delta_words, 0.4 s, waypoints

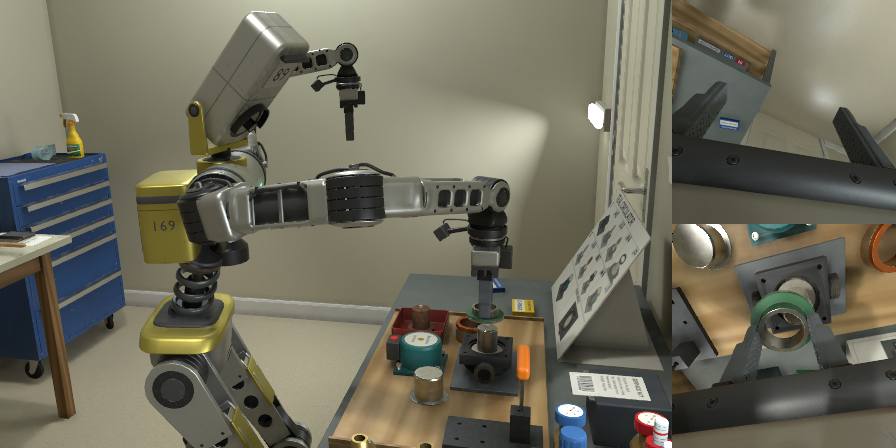R 257 459 1119, -1 100 0, 28 1 96, 47. L 28 211 1773, 0 100 0, 0 0 100, 110. Base. Camera 615, -1 25 97, 100 4 0

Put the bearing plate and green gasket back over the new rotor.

R right 7 down 20 away 15 tipaway 0 close 10 L right 0 B500500500
